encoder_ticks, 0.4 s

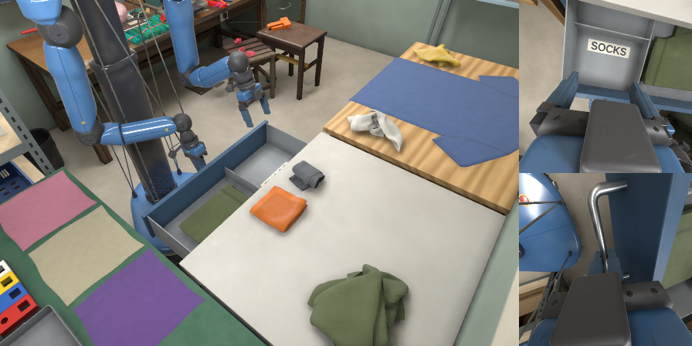R joints -56 -15 104 -15 -79 -31, 295 -4 55, 30 -1 -95, 95 -3 30, 12. L joints 0 -9 133 1 -102 -1, 428 211 249, 37 -1 -93, -3 -100 0, 94. Torso joints 660. Base. Camera 1103 -615 1047, -44 53 -72, 79 61 -3
1415,1878,3226,1878,1147,1695,12,2044,1944,3566,2055,884,2032,94,660,0,0,2048

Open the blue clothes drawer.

1390,1867,3236,1900,1126,1715,0,2045,1941,3571,2056,884,2031,94,660,0,0,2048
